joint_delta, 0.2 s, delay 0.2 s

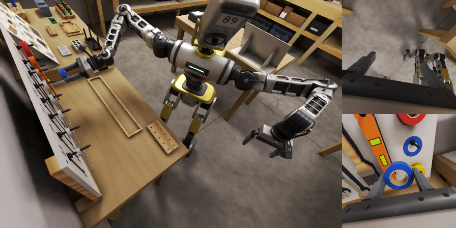R joints 69 113 -92 130 -8 -48 -73, 387 -550 213, 82 -52 -25, -54 -84 -1, 65. L joints 34 106 -25 126 107 -91 28, 286 392 212, 0 0 -100, 0 -100 0, 110. Torso joints 334. Base. Camera 738 89 760, -60 -15 -79, -43 89 16

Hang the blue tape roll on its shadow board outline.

R698563318340088705770494 L506496495500496497501500 B500500500
